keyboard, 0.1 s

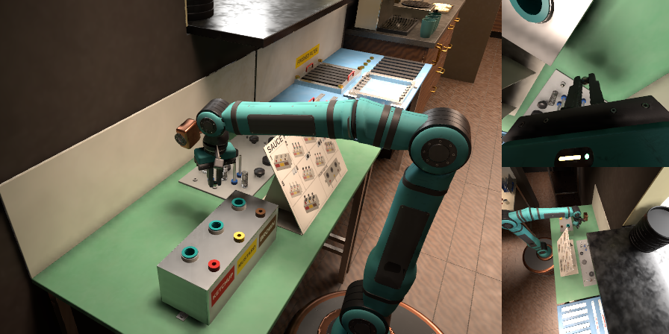R -88 720 1026, -4 99 9, -92 0 -40, 14. Base. Camera 1666, 2 54 84, 100 -3 0

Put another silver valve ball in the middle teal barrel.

> d2 r6 s20 k1 q4 x14
